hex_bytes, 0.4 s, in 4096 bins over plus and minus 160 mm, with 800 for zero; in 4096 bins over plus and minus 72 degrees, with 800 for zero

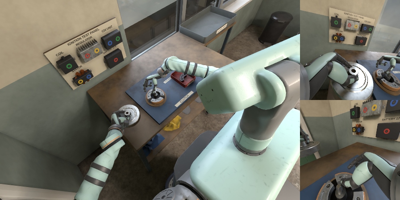R -71 699 547, -25 66 -71, -94 2 35, 22, tips 12 14 104, 13 59 105, 6 38 53. L -172 635 362, 51 57 64, 78 0 -62, 12, tips 13 -22 104, 12 -55 105, 6 -38 52. Base. Camera 1529, -7 82 57, 100 9 0

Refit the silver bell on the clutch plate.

86A69758973081A8A3C338058337FF80081D8008007F1857800800800800800800FFF800800800800800800800800800800800800
